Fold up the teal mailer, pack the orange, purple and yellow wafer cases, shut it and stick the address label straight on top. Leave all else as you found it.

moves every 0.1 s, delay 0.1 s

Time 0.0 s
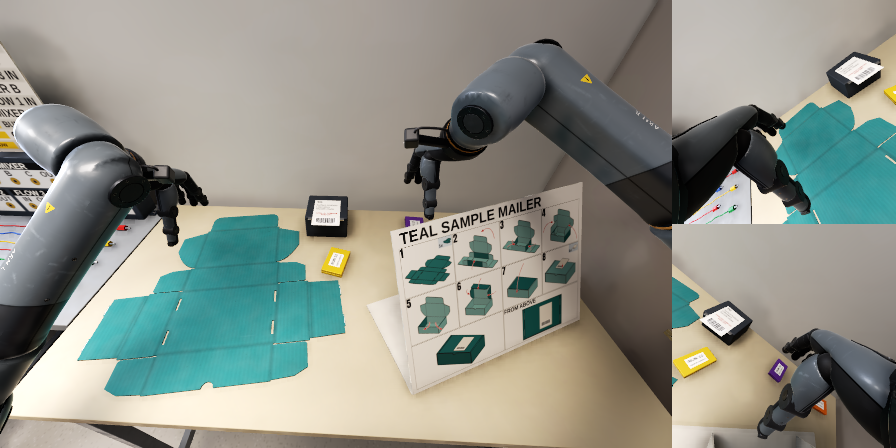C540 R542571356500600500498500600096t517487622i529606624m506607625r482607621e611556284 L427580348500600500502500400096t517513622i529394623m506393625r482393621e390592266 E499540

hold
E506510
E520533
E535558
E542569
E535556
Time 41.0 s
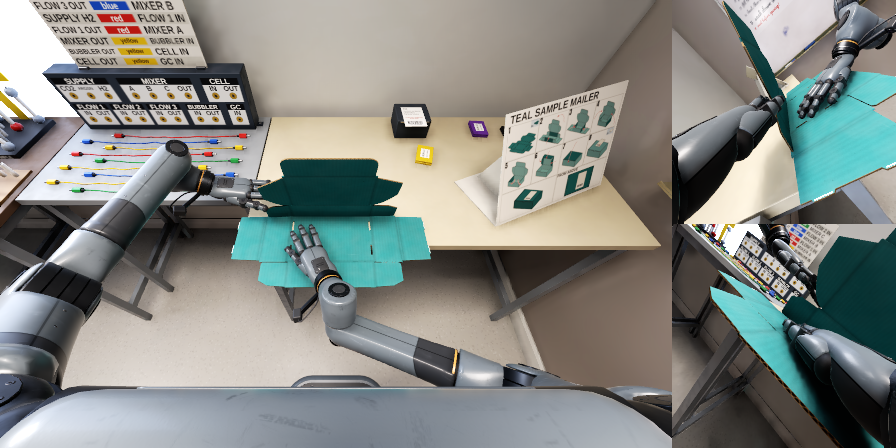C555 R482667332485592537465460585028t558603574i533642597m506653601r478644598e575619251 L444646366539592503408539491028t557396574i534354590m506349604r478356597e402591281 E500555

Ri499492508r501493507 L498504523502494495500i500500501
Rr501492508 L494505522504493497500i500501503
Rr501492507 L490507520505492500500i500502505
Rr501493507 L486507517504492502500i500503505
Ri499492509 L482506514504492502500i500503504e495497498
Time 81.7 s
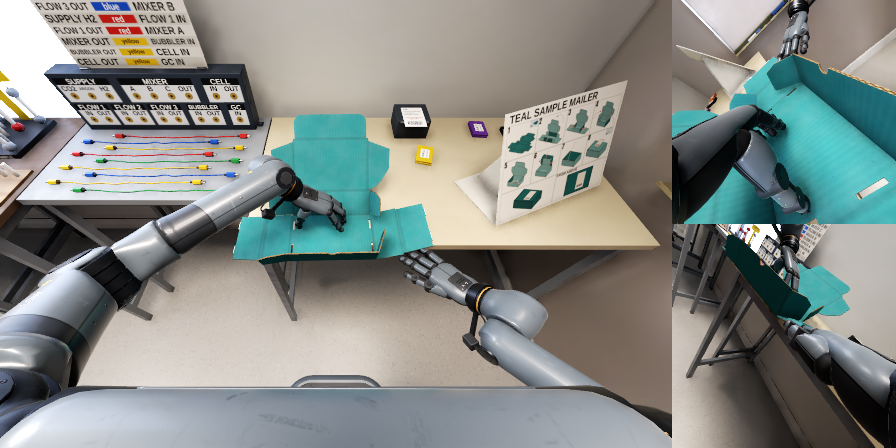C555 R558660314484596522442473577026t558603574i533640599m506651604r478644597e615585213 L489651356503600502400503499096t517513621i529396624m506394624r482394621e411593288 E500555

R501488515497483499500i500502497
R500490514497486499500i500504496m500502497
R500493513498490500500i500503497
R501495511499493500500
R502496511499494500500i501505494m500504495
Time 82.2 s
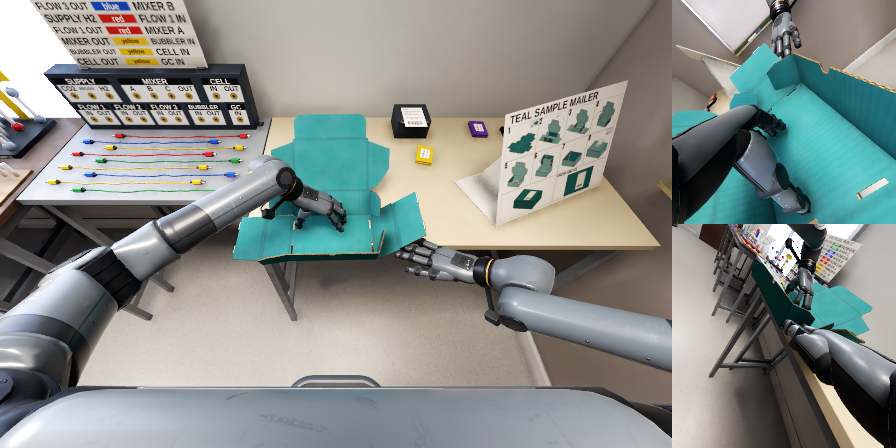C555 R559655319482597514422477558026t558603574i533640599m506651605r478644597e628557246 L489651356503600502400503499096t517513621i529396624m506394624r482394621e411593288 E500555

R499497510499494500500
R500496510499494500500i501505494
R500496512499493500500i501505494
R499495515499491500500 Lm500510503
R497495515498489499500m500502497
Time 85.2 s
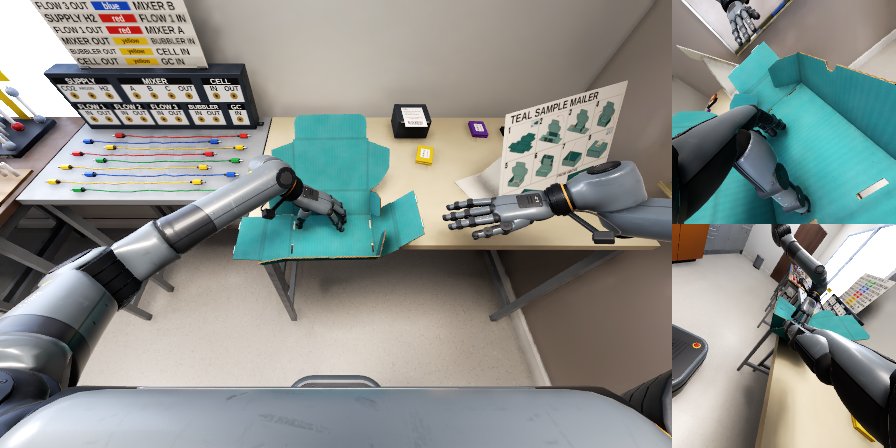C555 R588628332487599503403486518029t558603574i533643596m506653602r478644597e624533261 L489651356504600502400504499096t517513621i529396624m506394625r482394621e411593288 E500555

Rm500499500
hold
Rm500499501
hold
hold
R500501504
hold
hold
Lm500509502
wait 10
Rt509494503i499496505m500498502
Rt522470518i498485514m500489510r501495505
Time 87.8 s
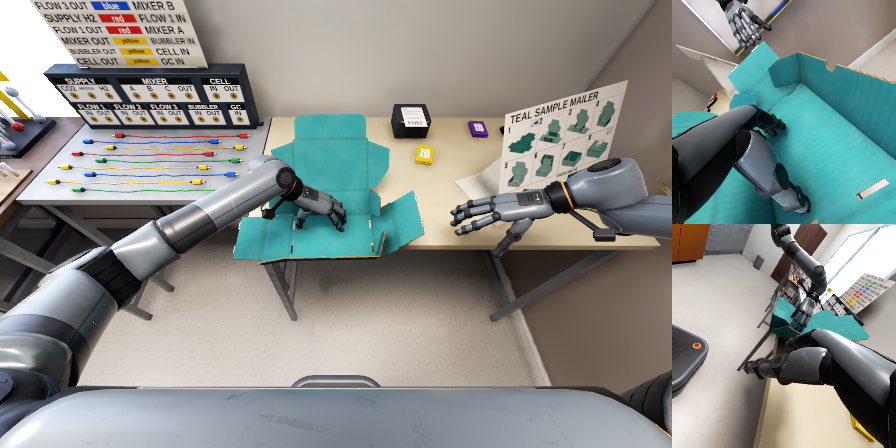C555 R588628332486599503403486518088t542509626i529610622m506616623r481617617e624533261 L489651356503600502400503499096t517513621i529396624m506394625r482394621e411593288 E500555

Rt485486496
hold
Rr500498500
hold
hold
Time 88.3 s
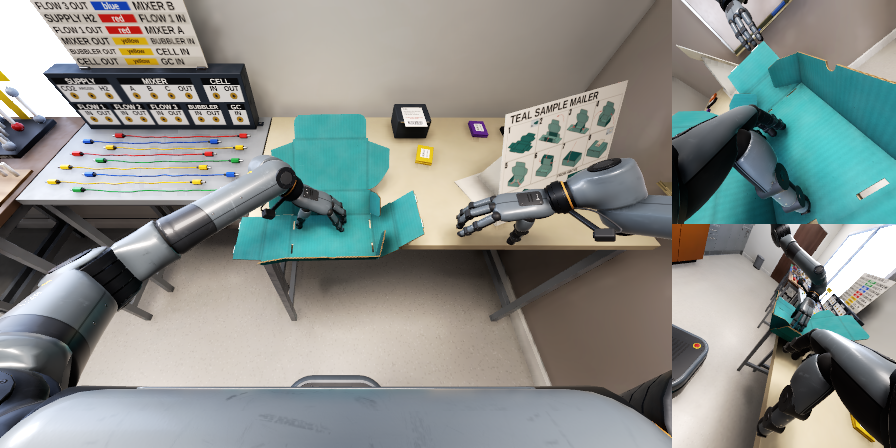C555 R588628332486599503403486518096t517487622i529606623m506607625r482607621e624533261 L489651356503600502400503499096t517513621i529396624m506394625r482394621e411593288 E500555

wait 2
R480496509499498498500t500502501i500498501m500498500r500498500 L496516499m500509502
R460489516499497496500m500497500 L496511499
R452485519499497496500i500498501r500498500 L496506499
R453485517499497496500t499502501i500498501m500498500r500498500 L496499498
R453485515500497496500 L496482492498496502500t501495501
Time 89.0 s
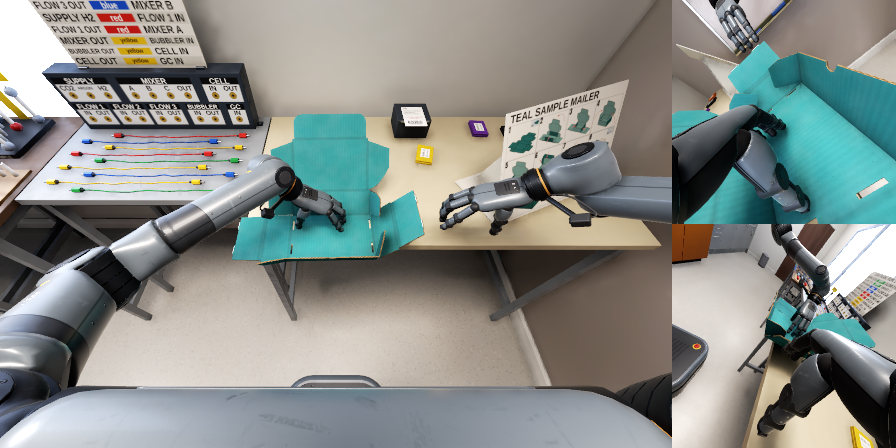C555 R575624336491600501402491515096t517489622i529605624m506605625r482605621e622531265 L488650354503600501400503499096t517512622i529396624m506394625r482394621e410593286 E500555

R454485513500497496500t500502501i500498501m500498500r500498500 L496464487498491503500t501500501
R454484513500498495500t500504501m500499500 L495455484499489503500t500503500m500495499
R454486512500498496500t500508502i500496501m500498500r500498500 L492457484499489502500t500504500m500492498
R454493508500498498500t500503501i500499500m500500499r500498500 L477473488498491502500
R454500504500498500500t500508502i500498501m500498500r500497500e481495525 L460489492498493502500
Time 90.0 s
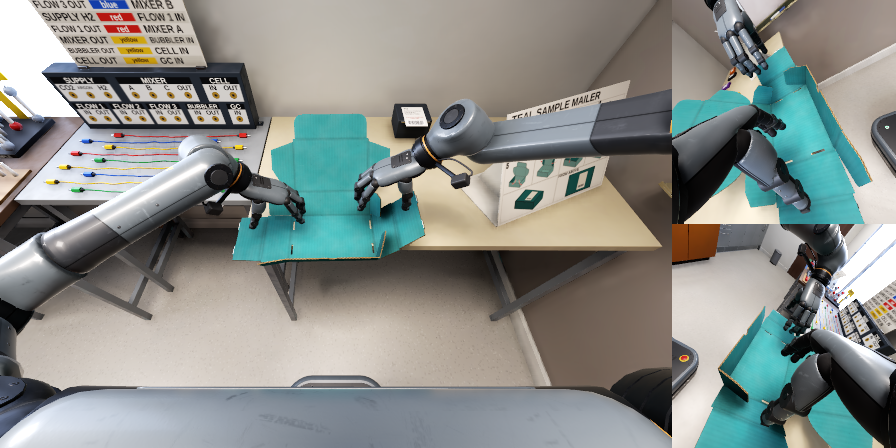C555 R525616345499600499400499508083t517500625i528599626m506600625r483598621e604527291 L461629343495600497404494472096t517511622i529396624m506395625r482394621e387581269 E500555

R464522502t500493498i500504498m500499500 L457504478498494503500
R474532502500499501500t500499500i500501500m500499500 L463507470498494503500e480473465
R483540502t500496499m500499500 L469510464498494503500
R489544501i500499500 L473511460498495503500
R492544501 L474511460498495503500
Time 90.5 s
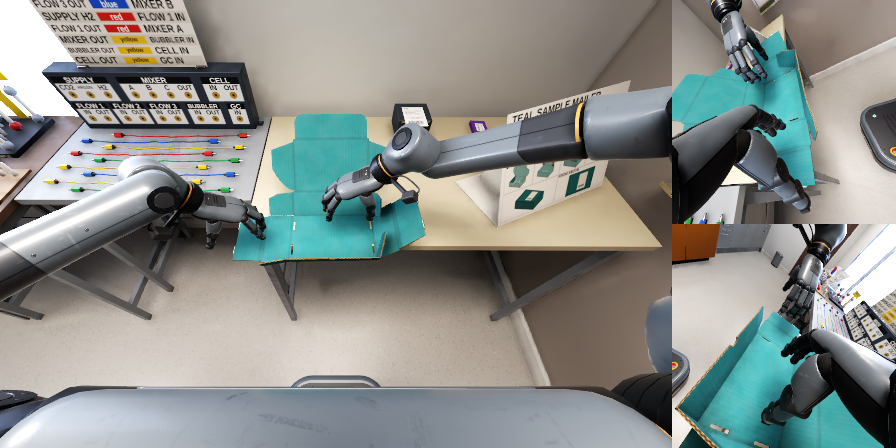C555 R507632346498600499400498506082t517498624i528597625m506597625r483597621e591539304 L438632327490599494409488460096t517511622i529396624m506394625r482394621e374563246 E500555

R494541502 L474512459498495503500
R494535502 L475512460498495503500
R497523501 L478510467499496503500
R500512500 L484508473499497502500e512435513
R501507500 L488507476498497502500e522430530
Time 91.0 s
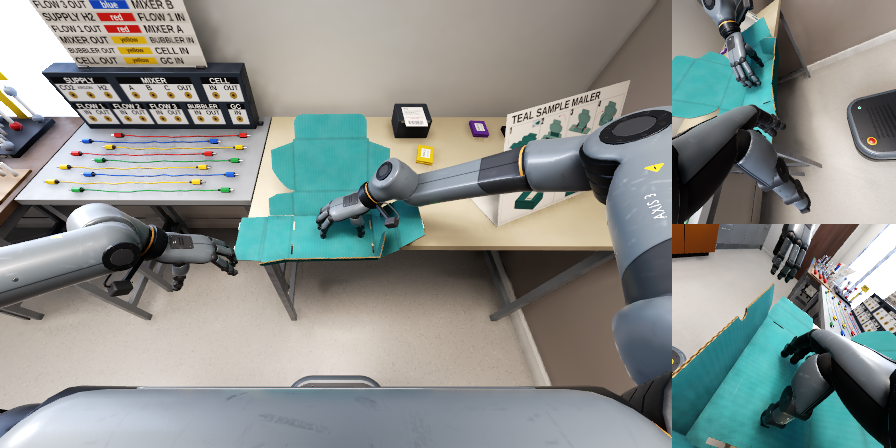C555 R504650346497600499400497506084t517496623i528597625m506597625r483597621e587552306 L425638308486599491413483453096t517511622i529396624m506394625r482394621e375533240 E500555

R501505500 L489505481e523447528
R501504500t500501500 L492502491500499501500e513476513
hold
hold
hold
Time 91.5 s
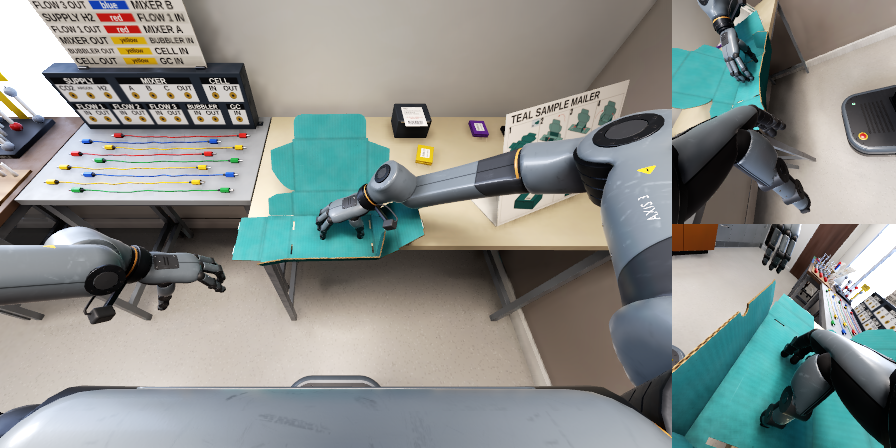C555 R504650347498600500400498506084t517496623i528597625m506596624r483597621e586552307 L421639301484598490415481451096t517511622i529396624m506394625r482394621e381519247 E500555

Rt499502501
hold
hold
Rt499502500m500501500 L501500500
hold
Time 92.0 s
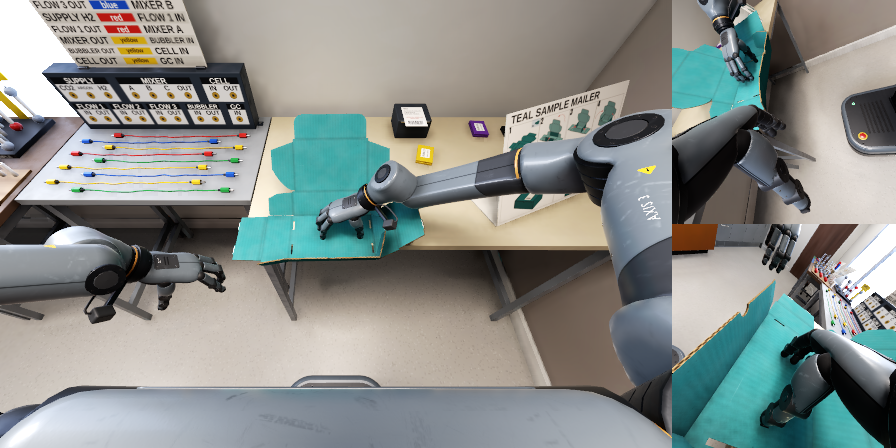C555 R504650347498600500400498506084t517496624i528597625m506596624r483597621e586552307 L421639301484598490415481451096t517511622i529396624m506394625r482394621e381519247 E500555

hold
Rt499503500
hold
R501506500
R501509500
R501511500m500501501
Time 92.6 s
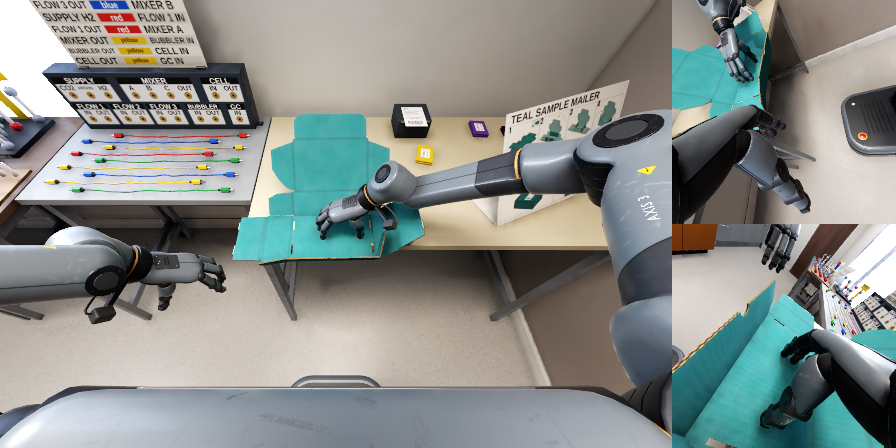C555 R504651347498600500400498507085t517495623i528597625m506596624r483597621e586552307 L422639301484598490415481451096t517511622i529396624m506394625r482394621e381519247 E500555

R502513500t499504501
R502514500t499505501
hold
R503515500t499506501m500503501
Rt499507501
Rm500504501
Rt499508502
hold
Lt511493502i501495498m500498500
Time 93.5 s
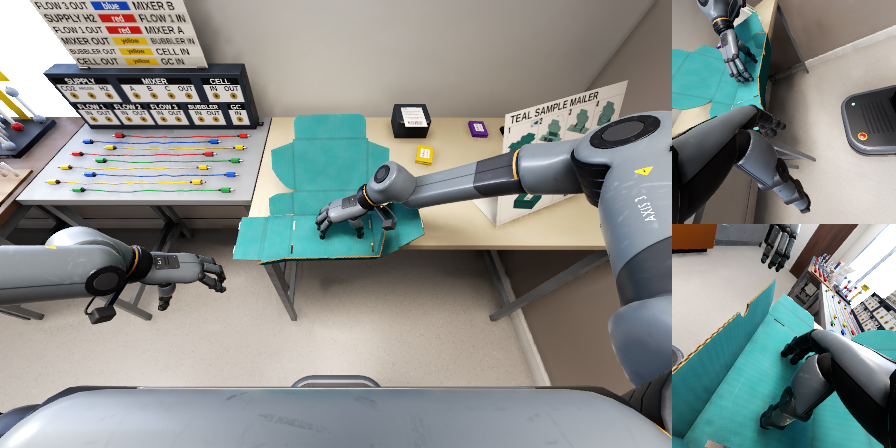C555 R504651348498600500400498507085t517495623i528597625m506596624r483597621e586552308 L422639301484598490415481451096t517511622i529396624m506394625r482394621e381519248 E500555

Rt499508501m500504501 Lt542468499i502486493m500490498r499495498
Rm500505501 Lt559438483i503470482m500476495r498485494
Rt499509501 Lt545417463i504467475m500462483r498475488
Lt502416453i503474478m500466480r497468479
Lt480443467i501488488
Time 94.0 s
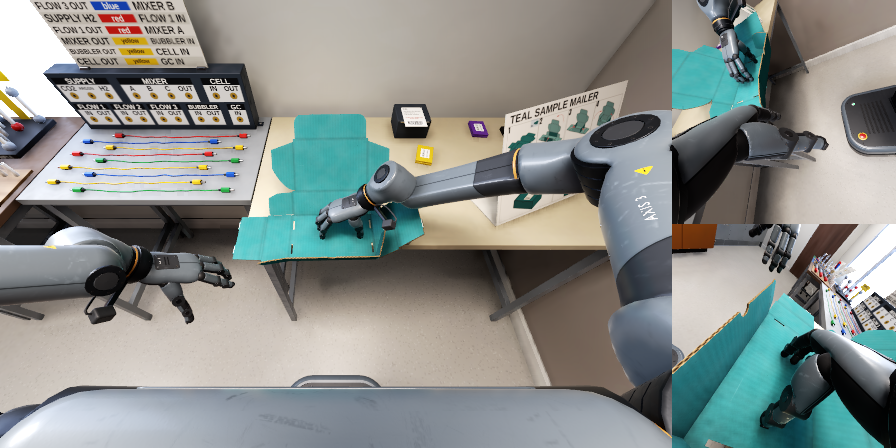C555 R504651348498600500400498507084t517496624i528597625m506596624r483597621e586552308 L422639301484598490415481451069t579454608i532370610m506369619r481379615e381519248 E500555

Rt499509501 Lm500491491r499489489
Rm500505502 Lt488492497i500497496
Rt499510501 L500502503t498498499
L504511496t499499499r500501500
R501516500m500505501 L510523486t499499499r500497496e486528487
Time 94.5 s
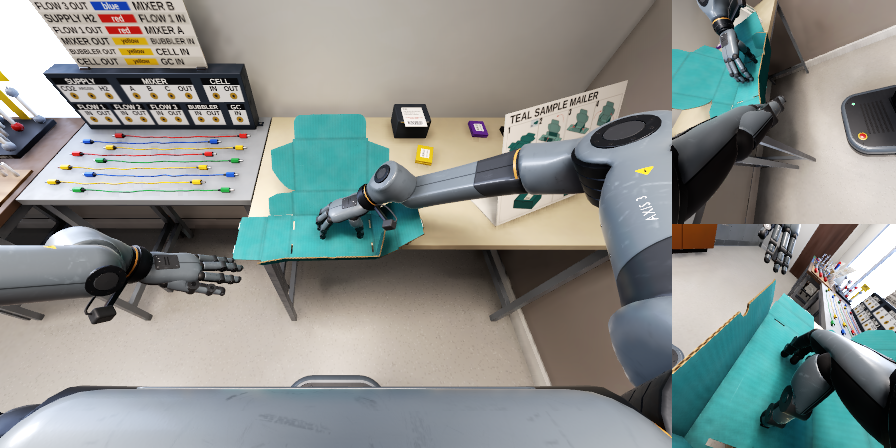C555 R504650348497600501400497507084t517496624i528597625m506597625r483597621e586552308 L422640301484598490415481451028t560398574i533360600m506347601r479359602e380520248 E500555

L516526485500500499500t498499500e476558462
R501515500 L525516497501500499500e479575455
L533507508
Rm500505500 L528505520501502500500t501500500
Rt499510501 L516507534500505500500
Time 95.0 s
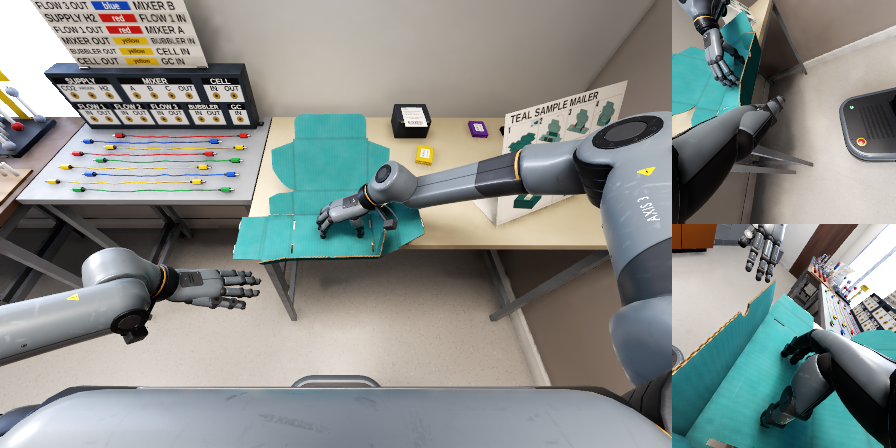C555 R504650348497600501400497507084t517496623i528597625m506596625r483597621e586552308 L434648298485598491414482452027t559397574i533360600m506347601r479359601e372554233 E500555

L505506541500510499500
L497502542500514499500
L497498543500516500500t498499500r500496495
L502495545500517500500r500496494
L509493547500516499500r499496493
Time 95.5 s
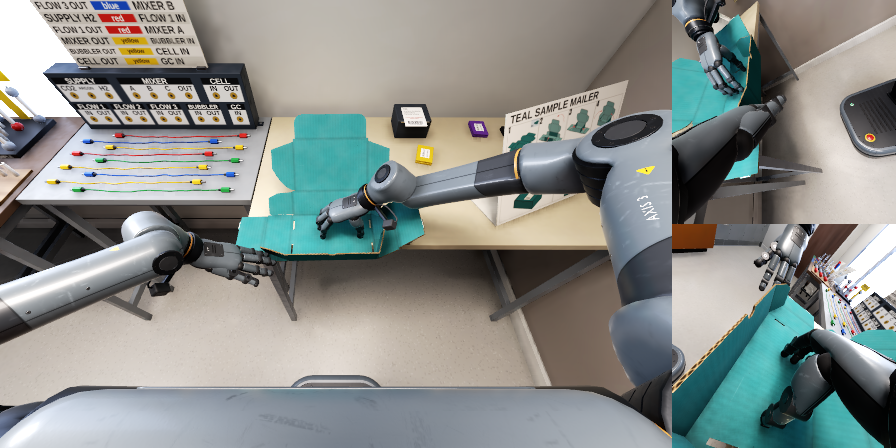C555 R504650348498600501400498507084t517496623i528597625m506597624r483597621e586552308 L436649316483598494407482469028t560398574i533360600m506347601r479359602e375568245 E500555

Rt499510501 L515491547500515499500t501500500r499496493
L522492541500511500500
Rm500504501 L528495533500507500500r500499499
Rt499511501 L530500516t499500500r500500502
L529505497500501500500t499500500
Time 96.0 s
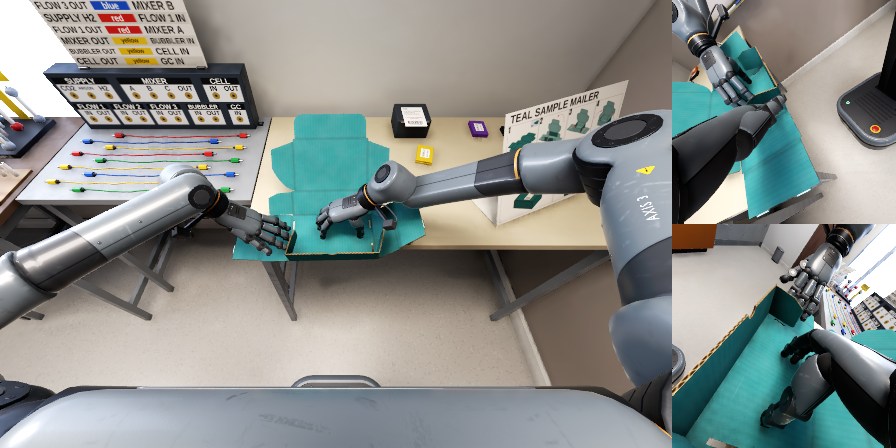C555 R504650347498600500400498507084t517496623i528597625m506597624r483597621e586552308 L447644338482598498402482494027t560398574i533360600m506348602r478355595e385581267 E500555

L513505496t498499500i500497496
L489499510
L475497516i500497495
Rt499511502 L474499511i501496495
L478502504t500500501i500497496
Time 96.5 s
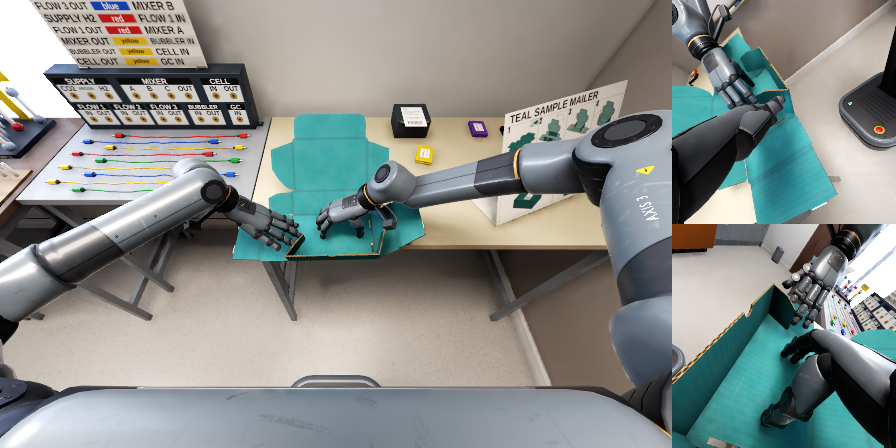C555 R504650347498600500400498507084t517497623i528597625m506597625r483597621e586552308 L446644339482598499402482494027t559397574i533360600m506347601r478355597e385580267 E500555

L482502501i500497496
L480504500500499500500t501500500
L472507499499497500500
L463510500499494500500
L455512501500492500500
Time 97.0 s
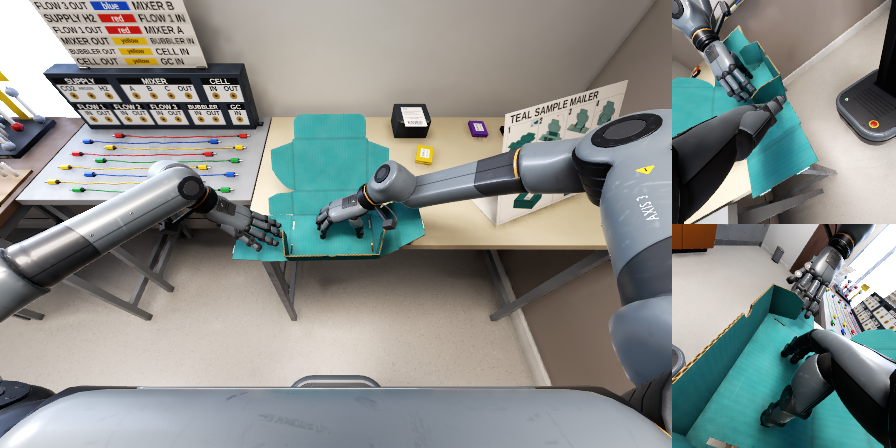C555 R504650348498600500400498507083t517497624i528597625m506597625r483597621e586552308 L433645338483598498402483491028t561398574i533359599m506347601r478355597e381576261 E500555

L459511514500492500500t498499500
Rt499511501m500503501 L473508534499493501500
L487504547499494501500
L496504549500495501500t500501500
Rt499511501m500503500 L501505547500495500500t501500500
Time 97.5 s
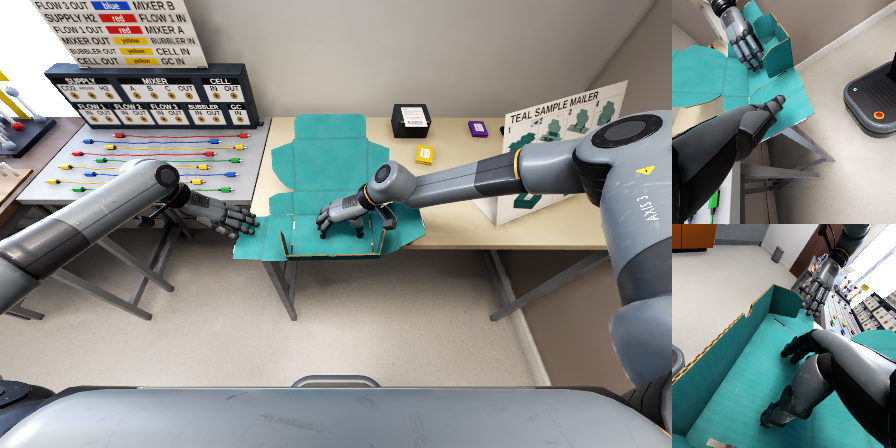C555 R504650347498600500400498507084t517496624i528597625m506597625r483597621e586552308 L418648351483598495404482478027t559397574i533359599m506347601r478355597e386580269 E500555

L504505545500495500500t499500500
L511505539
L521504531500500501500
L527503516500504501500
Rm500503501 L528502498501507500500
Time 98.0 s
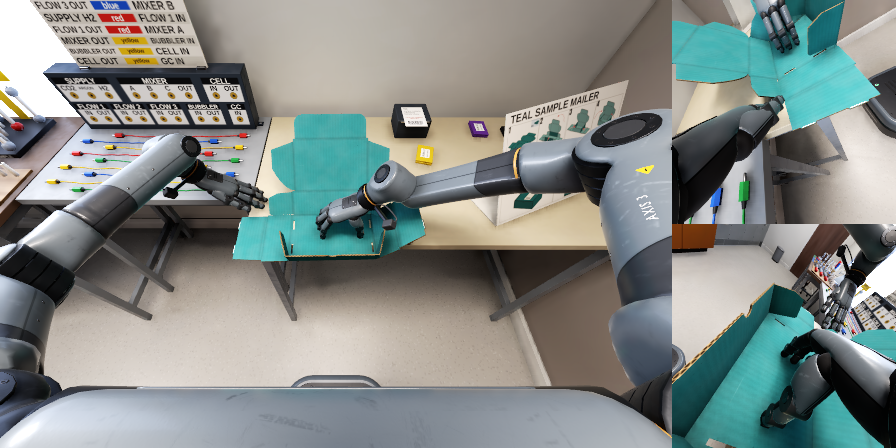C555 R504650347498600500400498507084t517496623i528597625m506597624r483597621e586552308 L424650370483598494405482474027t558397574i533359599m506347601r478355597e398583285 E500555

L523499483501508500500e491500490
L518494475500508500500i500498497
L519488475499507500500
L522482479499507500500i500497496
Rm500503502 L527484484499506499500
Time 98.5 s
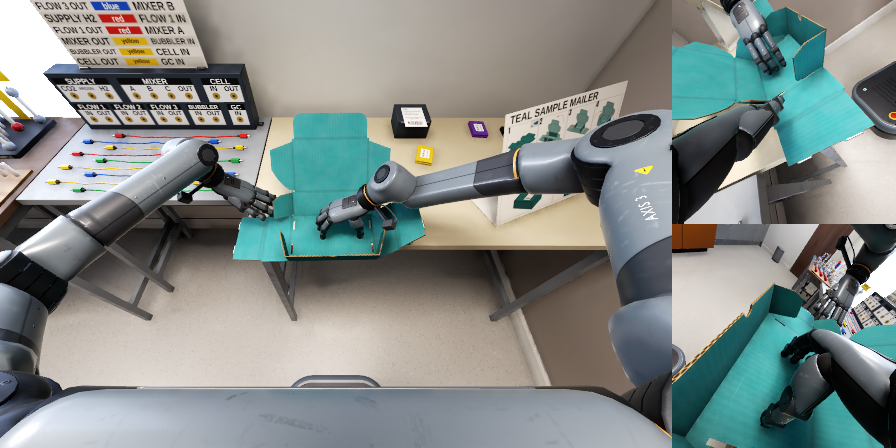C555 R504651348498600500400498507084t517496623i528597625m506597624r483597621e586552308 L436646359482598497403482487027t558397574i533360601m506347601r478355597e392582278 E500555

L532493488499505499500
L533504498499504499500
L531514511i500500499
L514511509r500499499
L489497496
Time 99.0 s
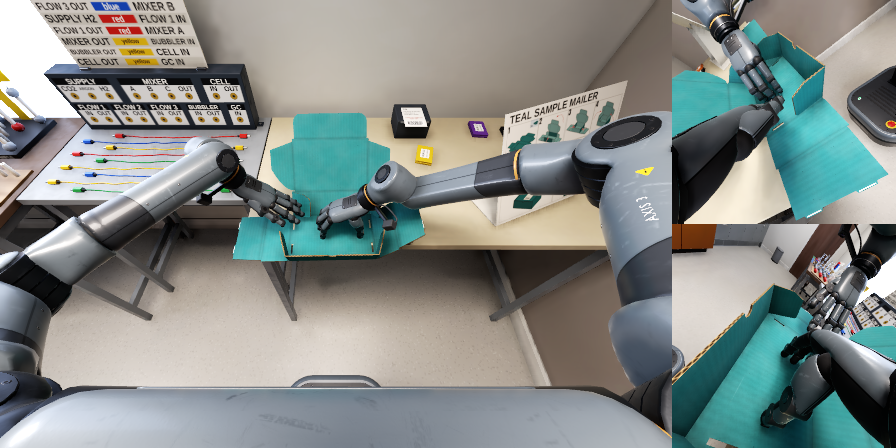C555 R504651348498600501400498507084t517496623i528597625m506597625r483597621e586552308 L451644356483598498402483494027t558397574i533360600m506347601r478356598e396584281 E500555

L474491491500500500500i500499499
L474496495i501496495
Rm500502500 L479502501r500499498
L483504504
L482506499500497499500
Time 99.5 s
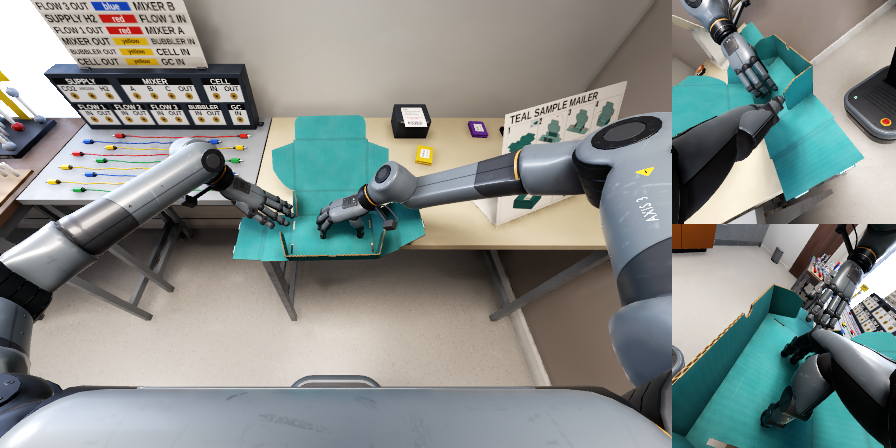C555 R504651348497600501400497507084t517496623i528597625m506597625r483597621e586553308 L442642353483599499402483494027t558397574i533361601m506347601r478355597e391582276 E500555

L477508491500494497500r500499498
L474510482501490494500r500499498
L472512475501486492500r500499498e477490458
L472514470501484492500
Rm500502501 L473514470501484492500
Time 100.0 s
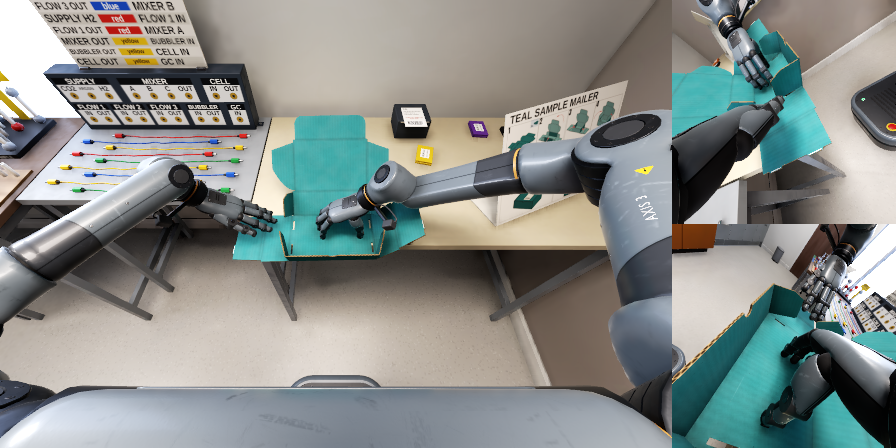C555 R504651348498600500400498507084t517497623i528597625m506597624r483597621e586552308 L430646345491600498403491479027t558397574i533360601m506347601r478358600e382579262 E500555

L481511479501488494500
L491506493500495497500
hold
R501515500
hold
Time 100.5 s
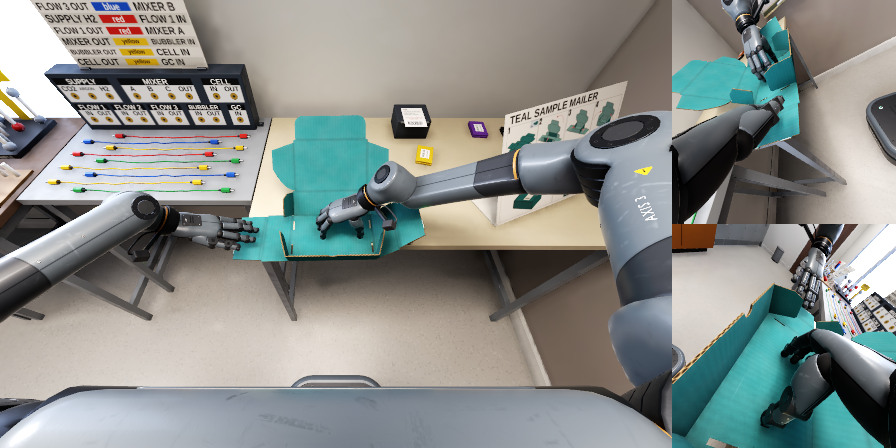C555 R504651348498600500400498507084t517496623i528597625m506597624r483597621e586552308 L422650335500600500407500463027t558397574i533360601m506347601r478359601e377575249 E500555

hold
hold
L499504504
hold
Rm500502502 L499503503
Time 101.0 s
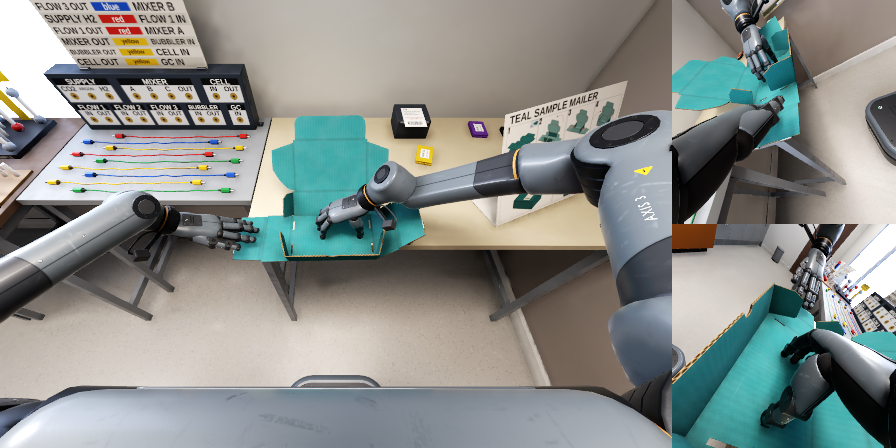C555 R504651348498600500400498507084t517496623i528597625m506597624r483597621e586552308 L422650336500600499407500463027t558397574i533360601m506347601r478359601e377576249 E500555

L499502503
hold
hold
Rm500502501 L502505494501495499500
L505510479503488497500
